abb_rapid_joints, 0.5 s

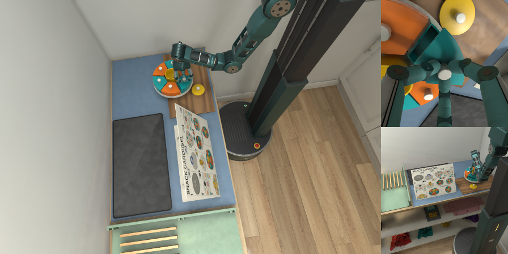R joints 8 14 103 -30 -112 -110, 434 -71 127, -2 21 -98, 2 98 21, 15, tips 0 -16 152, 13 8 152, -14 8 152. Torso joints 829. Base. Camera 440 620 1117, 0 -37 -93, -99 15 -6
MoveAbsJ [7.9,13.6,103.3,-30.3,-111.5,-110.4], vmax, fine, tool0;
g_MoveTo 14.9;
Set_thumb [0.0,-15.9,151.7];
Set_index [13.2,7.6,152.0];
Set_middle [-14.0,8.1,152.2];
Set_torso [829.1];
Set_base [0.0,0.0,0.0];

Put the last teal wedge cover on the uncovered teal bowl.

MoveAbsJ [7.6,15.0,98.9,-32.4,-110.1,-111.4], vmax, fine, tool0;
g_MoveTo 0.3;
Set_thumb [0.0,-9.2,148.7];
Set_index [4.1,0.6,147.0];
Set_middle [-5.1,1.1,147.7];
